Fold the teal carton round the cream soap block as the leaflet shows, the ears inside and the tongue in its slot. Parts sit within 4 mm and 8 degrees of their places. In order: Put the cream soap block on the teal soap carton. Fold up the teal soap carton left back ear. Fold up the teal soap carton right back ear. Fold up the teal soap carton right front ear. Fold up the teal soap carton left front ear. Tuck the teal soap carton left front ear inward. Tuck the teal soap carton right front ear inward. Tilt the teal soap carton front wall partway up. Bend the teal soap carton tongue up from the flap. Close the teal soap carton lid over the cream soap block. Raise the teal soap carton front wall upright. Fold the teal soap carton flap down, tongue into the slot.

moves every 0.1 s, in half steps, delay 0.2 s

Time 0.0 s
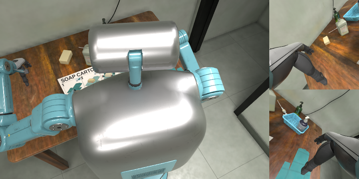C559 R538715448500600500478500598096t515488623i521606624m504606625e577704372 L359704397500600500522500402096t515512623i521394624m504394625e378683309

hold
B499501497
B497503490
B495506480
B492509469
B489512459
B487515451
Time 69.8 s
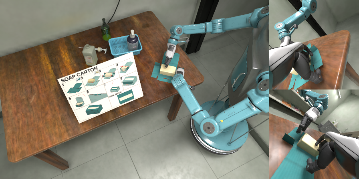C559 R551762461491598481461479410037t515511613i515582613m506544574e630723508 L566768434504598521482521404036t515489612i515417614m506457574e591731340

L503508508
L503504508
L501502508
L499502508
L499498506t500500501
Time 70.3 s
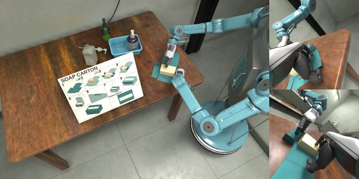C559 R551762461491598481461480410037t515511613i515582613m506544574e630723508 L567769436503598520482521404036t515489612i515417614m506457574e591732341

L500494504t500500501
L501492506
L501490510
L503488514t501499500
L504488519
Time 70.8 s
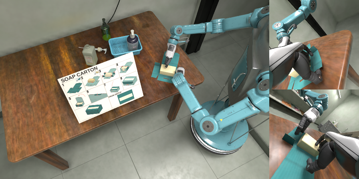C559 R551762461491598481462480410037t515511613i515582613m506544574e630723508 L567768437503598520482521404037t515490613i515417614m506457574e591732342

L506490523t501499500
L505490525
L505488525
L505490527
L505494527
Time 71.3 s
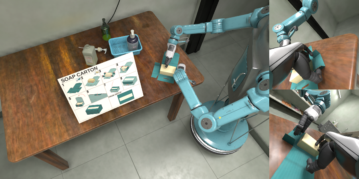C559 R551762461491598481461480410037t515511613i515582613m506544574e630723508 L569765442504598520482521404037t516489613i515417614m506457574e589732346

L507504527
L505514525
L504522521t499499499
L502526516
L501524510
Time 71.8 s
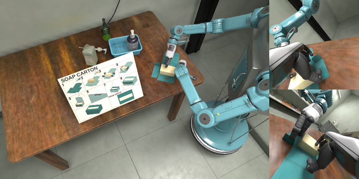C559 R551762461491598481461480410037t515511613i515582613m506544574e630723508 L571764449504598520482521404037t516489613i515417614m506457574e589732352

hold
hold
hold
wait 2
L497492492t500501501
L493472475
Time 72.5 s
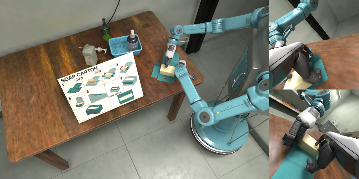C559 R551762461491598481461480410037t515511613i515582613m506544574e630723508 L571768451503598520482521404036t515488612i515417614m506457574e590733354

Ri501500503 L481462452500496500500
L469472430500492500500
L458488421500488498500
L448498420500486498500
L434502441500486500500
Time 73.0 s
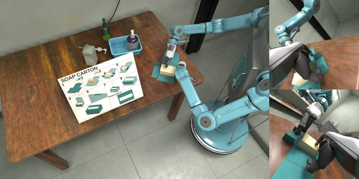C559 R551762461491598481461479410037t515511613i515583613m506544574e630723508 L568762442502598521485521403037t515489612i515417614m506457574e589731345

Ri500500502 L417506471500488500500
L403506500500488500500
L401506520498486500500
L406508532498486500500
L413512543500486500500
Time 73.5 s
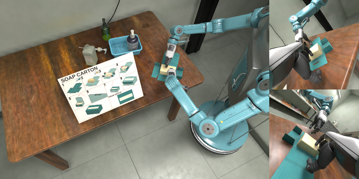C559 R551762461491598481461479410037t515511613i515582613m506544574e630723508 L549762430500598521497521402037t515489612i515417614m506457574e586727339

L424520554500486500500
L439528568500486502500
L461528562500490502500
L482520534
L495512512
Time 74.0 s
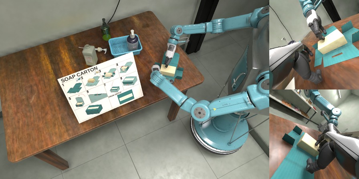C559 R551762461491598481461480410037t515511613i515582613m506544574e630723508 L527766441499598521509521403037t515489613i515417614m506457574e579722359

L500512504
hold
L500506502
hold
Ri500500502
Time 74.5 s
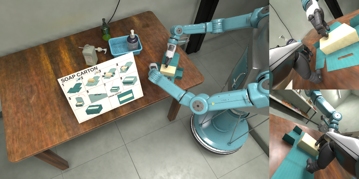C559 R551762461491598481461480410037t515511613i515583613m506544574e630723508 L525769446498598521511521403037t515489612i515417614m506457574e578721365

hold
L500506504
L501504508
L503504510
L503504512t501500500
L501502510
hold
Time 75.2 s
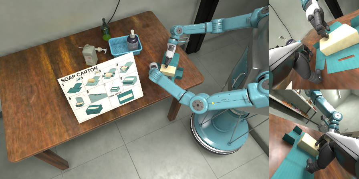C559 R551762461491598481461480410037t515511613i515583613m506544574e630723508 L525769447497598520511521403037t515489612i515417614m506457574e578721366

L501504506
Lt501498500
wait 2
Lt502497500
L503504506
L503502508t502497499
Ri501500503 L503500508
L503498508
L503492508t503496499
Ri500501503 L503488510
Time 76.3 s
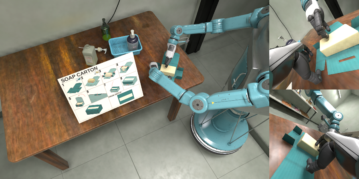C559 R551762461491598481461480410037t515511613i515582613m506544574e630723508 L526769448497598520511520403038t514490613i515417614m506457574e578721367

L503484514
L504482517
L506482519t504495498
Ri500502503 L508486523
L509490527
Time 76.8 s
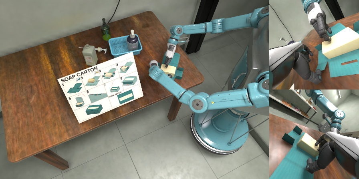C559 R551762461491598481461480410036t515511613i515581613m506544574e630723508 L526765449497598520511520403038t514490613i515417614m506457574e578720367

L507494527
L507498529t501500501
L507504529t500501501
Ri500502502 L507510529t499502501
L505518527
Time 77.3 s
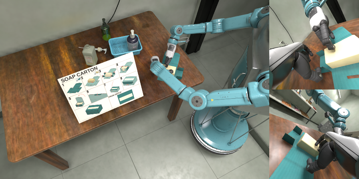C559 R551762461491598481461479410037t515511613i515582614m506544574e630723508 L528762456498598521511521403033t517485611i515417614m506457574e577719371

Ri499503502 L504524521
L503528514t499501501
L501524510
Lt499502500
Lt499502500
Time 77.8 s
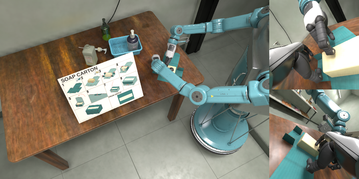C559 R551762461491598481462480410037t515511613i515582613m506544574e630723508 L530767462498598521511521403035t517487612i515417614m506457574e579718377

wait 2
Lt498501500
Ri500502503 L495492489
L491472475
L484464460e485498454
L479478452t501500500e485498452
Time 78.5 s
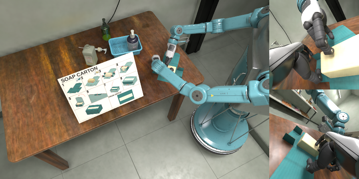C559 R551762461491598481462479410037t515511613i515583613m506544574e630723509 L530767462497598520511521403037t515489612i515417614m506457574e579718377

L484492460e492500465
L492500481
L496500496
hold
hold
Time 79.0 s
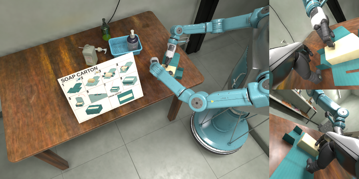C559 R551762461491598481462479410037t515511613i515582613m506544574e630723509 L526762452497598521511521403037t515489612i515417614m506457574e577718367

hold
L471508511506494501500t500497497i500502497
L449516523512490501500t501494495i501505494
L462524536514488501500t501495495
L486526541512488503500t500499501i500501500
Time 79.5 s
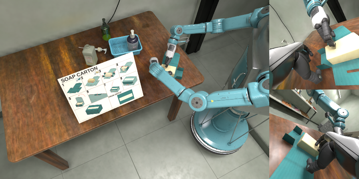C559 R551762461491598481462480410037t515511613i515582613m506544574e630723509 L524762453497597522513523403036t515488612i515418613m506457574e576718369

L501516526508492503500t500494499i501507498m500500498
Ri501503502 L509502507t500498499i500501500m500499500
L515486495t501493496i501506497m500500498
L519476494t501502499i500498500m500500501
L529472493
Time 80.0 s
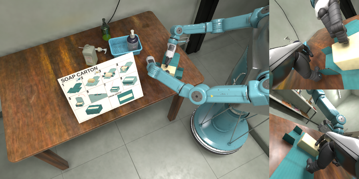C559 R551762461491598481462479410037t515511613i515582613m506544574e630723509 L520766460493595530519531407025t516481608i516426608m506456573e578717376

Ri500502503 L535474488t500505500
L542482484
Ri499502503 L544490484t501503500
L542498486
L537504488
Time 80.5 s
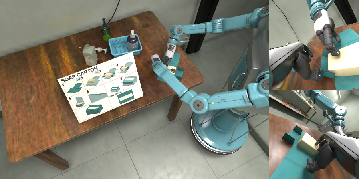C559 R551762461491598481461479410037t515511613i516583613m506544574e630723509 L529759457493595530519531407027t516483606i516424608m506456574e580723365

L529508489t500501500
L521510492
L510508497
Lt500500499
Lt500499499
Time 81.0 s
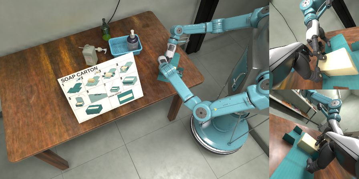C559 R551762461491598481462479410037t515511613i515583613m506544574e630723509 L538759454493595530520531407029t516484607i516424608m506456574e584728358

hold
hold
L494500501
L473490509
L452478517
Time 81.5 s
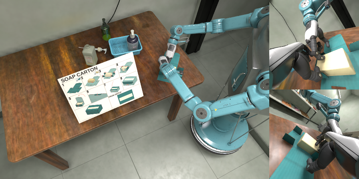C559 R551762461491598481462479410037t515511613i515583613m506544574e630723509 L539759454493595530519531407027t516482606i516424608m506456574e584728358

L442476520
L444480518
Ri500502502 L465488512
L485496505
hold
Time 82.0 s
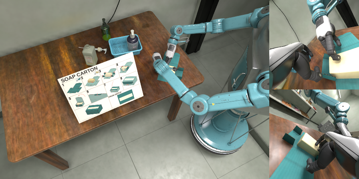C559 R551762461491598481462480410037t515511613i515583613m506544574e630723509 L528755457494595530519531407027t516482606i516424608m506456574e578721366

hold
Ri500501503 L500510460500510502500
L507516418500518504500
L522520404501522506500
L541518414501524506500
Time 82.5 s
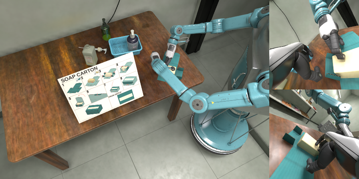C559 R551762461491598481462479410037t515511613i515583613m506544574e630723508 L526754455493595530517531406027t516482606i516424608m506456574e578721364

L567518433499524506500
L588514451499524506500e532520423
L600514462501524506500
L604512469502524504500
L605514473500524504500
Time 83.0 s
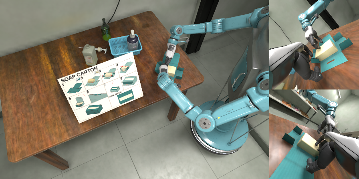C559 R551762461491598481462479410037t515511613i515582613m506544574e630723508 L541758435493595532495532405027t516482606i516424608m506456574e585727343

L603516481499524506500
L596520506501524506500
L587526537502524504500
L566528565500524504500
L544524577500522504500
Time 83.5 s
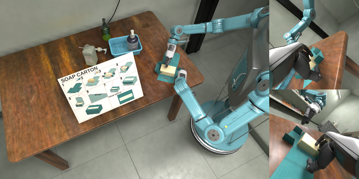C559 R551762461491598481462479410037t515511613i515582613m506544574e630723509 L568762430494594534473531409027t516482606i516424608m506456574e594731331

L516510554
L494498521500504502500
Ri499502502 L481484506
L475474507
L469472509
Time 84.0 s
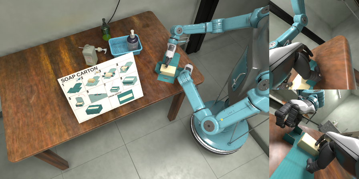C559 R551762461491598481462479410037t515511613i515582613m506544574e630723509 L578766444496594534459530414027t516482606i516424608m506456574e593734343

L461474510
L454480513
L452486515
L454496513
Ri500501503 L459504510
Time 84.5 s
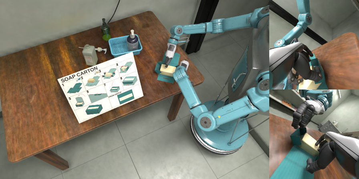C559 R551762461491598481462480410037t515511613i515583613m506544574e630723509 L569759447496594534459530414027t516482606i516424608m506456574e588731347

L467508509
L475508507t500501500
L485506505
Ri501502503
Lt499500500
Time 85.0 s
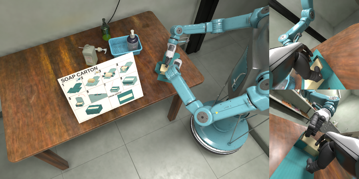C559 R551762461491598481462479410037t515511613i515582613m506544574e630723509 L560759449496594534459530414027t516483606i516424608m506456574e584728353

hold
hold
Ri500501502 L502500498
L523490492
L544478486
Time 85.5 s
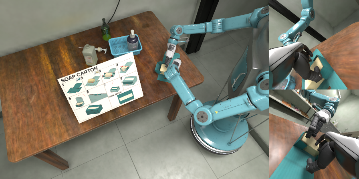C559 R551762461491598481461479410037t515511613i516583613m506544574e630723509 L559759449496594535459530414028t515483606i516424608m506456574e584728353

L556476484t501500500
L554480486
L533490491
L510498497
L500502500
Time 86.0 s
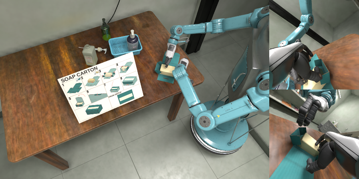C559 R551762461491598481461479410037t515511613i515583613m506544574e630723509 L571754446495594535459530414028t516483606i516424608m506456574e587730345

Ri500501503
L494500495502500496500t499502502i499497501
Ri499501503 L473498467509496489500t499508509i499492509
Ri499501502 L450498436518492480500t499508510i499494509
L432506435523490476500i500496506
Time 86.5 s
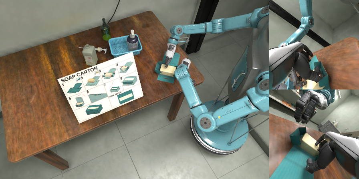C559 R551762461491598481461479410037t515511613i515583613m506544574e630723509 L571754445498593536460532414029t516484608i516422609m506456574e587730345

L427518452523490476500i500498503
L438544479523490476500t500501501
L454562499520492478500
L475548505514494485500
L491524505
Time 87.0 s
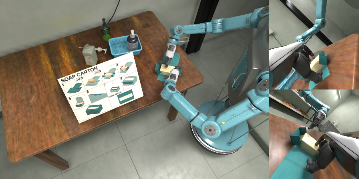C559 R551762461491598481462480410037t515511613i515582613m506544574e630723509 L556759433512583555477556421041t515491617i515415618m506456574e591732339

L498514502
Ri501501503 L500510502
hold
hold
L498504500
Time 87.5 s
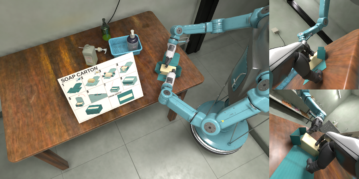C559 R551762461491598481462480410037t515511613i515583613m506544574e630723509 L554764434514580559480560423040t515491617i515415618m506456574e593734343

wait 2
L499504506
L501504510t500502500
L503502512
L503502510
L501502508
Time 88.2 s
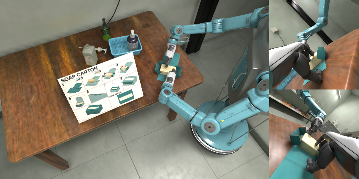C559 R551762461491598481461479410037t515511613i515582613m506544574e630723508 L554764435514580558480560422040t515491617i515415618m506456574e593734344

Ri500501503
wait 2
Ri499501502
L501504506
Lt501499501
Ri500502502 L501502506
L501500506
L501496508
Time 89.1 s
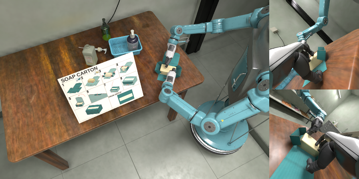C559 R551762461491598481462480410037t515511613i515582613m506544574e630723508 L555764436514580558480559422042t515493617i515415618m506456574e593734344

L503490508t500498500
L503482510t500497499
L505476515t500496499
L504474519t500495499
L507476525t500494499
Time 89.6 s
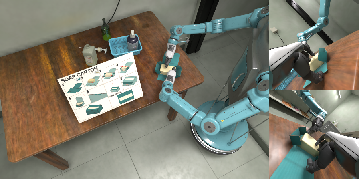C559 R551762461491598481462480410037t515511613i515582613m506544574e630723509 L555762436514581558481559422044t515495618i515415618m506456574e592734344

L509478531t500494498
L512484537t500495498
L510492537
L509496533
L507498527t500501501
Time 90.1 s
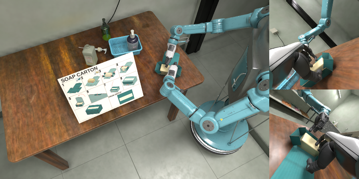C559 R551762461491598482461480410037t515511613i515582613m506544574e630723509 L556755442514580558480559422038t515489616i515415618m506456574e591733346

L502500516t500502501
Ri501502503
Lt500500501
hold
hold
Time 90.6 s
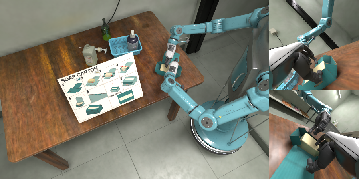C559 R551762461491598482461480410037t515511613i515582613m506544574e630723509 L558754447514580558481560422041t515492616i515415618m506456574e590733349

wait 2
L498502498
Ri500502503 L490500481
L482496464
L485496470
Lt499500500
L498500500t500501500
Ri499502503
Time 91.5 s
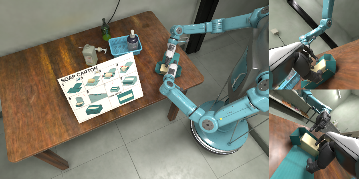C559 R551762461491598481461480410037t515511613i515582613m506544574e630723509 L556754442514580558480560422040t515491617i515415618m506456574e590733346

hold
R505516507506504497500t501505494i501496495 L498502498495498506500t500497497i500502498e495492489
R508498519508508499500t501511494i501490495 L500504496488494517500t500494500i500506500m500500499
R515486532510512503500t501512495i502487495 L503506494481492526500t500499498i500501497m500500501
R520482542508514505500t501511498i501489498 L507506495479490530500t500497500i500503500m500500499
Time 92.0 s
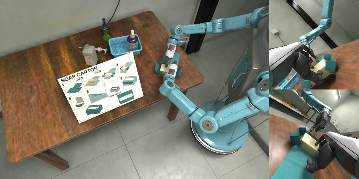C559 R551762462491598482460480410036t515512612i515584613m506544574e631723509 L556754442513581557480559422040t515491617i515415618m506456574e590732345

R527494547508514505500t501509499i501491499 L505504494479490532500t501491498i501508498m500500497
R527502549507514507500 L505506494479490532500t500500499i500499500m499500500
R527506549505514507500t501504500i501494500 L504508496479490530500t500496500i500504499m500500499
R529508549504512504500t501503500e551496533 L506508497479490530500t500506498i500495497m500500502
R529510549506512505500t500498499i501496498 L506506497477490530500t500501500i500500499m501500501
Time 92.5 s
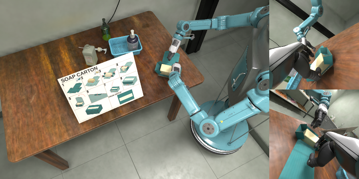C559 R556760473485598490450484415012t517528606i517566608m506543574e641724518 L555755439485590540474536410028t516483615i516423616m506456572e589729338

R529510549505514507500t500497500i500499500 L506506497477490530500t500496499i500504499m500500498
R529512547505514507500t500501500 L504506498479490532500t500502499i500497500m500500501
R527518545505514507500t500505498i500495498m500500499 L504508498479490532500i500496499
R522528541505514507500t500501500i500499500m500500501 L504508498479490532500i500495499
R519540534506512505500t500501500i500501500m500500501 L504508500479490530500
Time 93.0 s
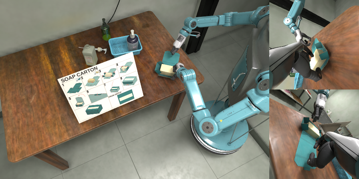C559 R564763487479598497441485421010t518528606i518563608m506543574e655723526 L556757438457588519477510403029t515484614i515423614m506456572e589730339

R514540524504510504500m500500501 L504510500483490524500
R505526511 L502512500491494513500
R500516500 L502512500
R498512498 L500512500
R500510498 L500514500
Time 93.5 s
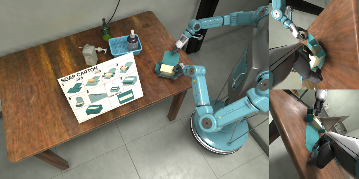C559 R568771495474597503434484426007t518531606i518563608m506543575e664724527 L556759437438578501485489402036t516488613i515418613m506456574e592733345

L500518498
L500520498
Li500498502
Rt501499501 L500518496i500497502
hold
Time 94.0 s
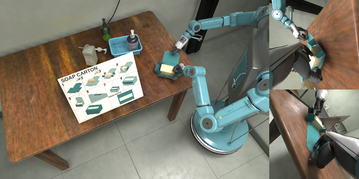C559 R568772494474597503434485426007t517532606i518563608m506543575e663724527 L556760438437577502485491402035t516488613i515420612m506456574e592734345

Rt501499502 Li501496503
R498504498
R497504494 Li501495503
R497504492
R497506490 Li501494502
R497506492
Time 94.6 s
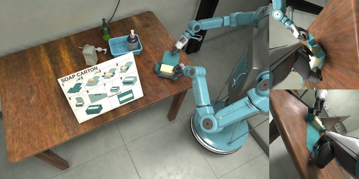C559 R567772494474597503434485426007t517531606i518563608m506543575e663724526 L556760438437577503485491402035t515488613i515420613m506456574e593734344

Rt502500501
Li501493503
Rt502501500
Rt503502500
Li502492502
R497506494
Rt503503499
R497504494t503504499 Li502492502
R497502494 Li502491502
